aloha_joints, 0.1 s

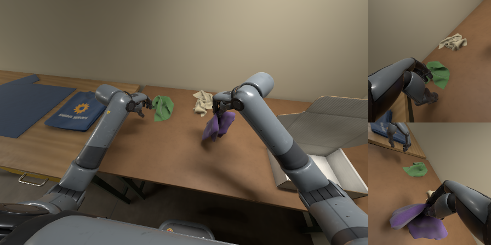R joints 33 32 -28 115 43 -85 14, 572 -74 199, 0 1 -100, 78 62 0, 0, tips 16 37 125, 24 53 126, 6 53 126, -13 48 121. L joints 10 32 -4 115 33 -74 6, 589 282 149, 13 -4 -99, -96 26 -13, 41, tips 17 -18 124, 26 -75 124, 6 -76 125, -15 -75 121. Torso joints 713. Base. Head 9 49. Camera 127 12 625, 65 10 -75, 15 -99 0
[0.181, 0.567, -0.068, 2.015, 0.580, -1.297, 0.113, 0.42, 0.017, -0.018, 0.124, 0.026, -0.075, 0.124, 0.006, -0.076, 0.125, -0.015, -0.075, 0.121, 0.581, 0.555, -0.480, 2.014, 0.745, -1.481, 0.242, 0.00, 0.016, 0.037, 0.125, 0.024, 0.053, 0.126, 0.006, 0.053, 0.126, -0.013, 0.048, 0.121, 0.713, 0.000, 0.000, 0.000, 0.151, 0.852]

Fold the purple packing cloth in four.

[0.182, 0.567, -0.068, 2.015, 0.580, -1.297, 0.113, 0.42, 0.017, -0.018, 0.124, 0.026, -0.075, 0.124, 0.006, -0.076, 0.125, -0.016, -0.075, 0.121, 0.600, 0.527, -0.509, 1.966, 0.639, -1.481, 0.361, 0.00, 0.021, 0.072, 0.109, 0.022, 0.033, 0.117, 0.006, 0.041, 0.120, -0.012, 0.048, 0.121, 0.713, 0.000, 0.000, 0.000, 0.151, 0.852]
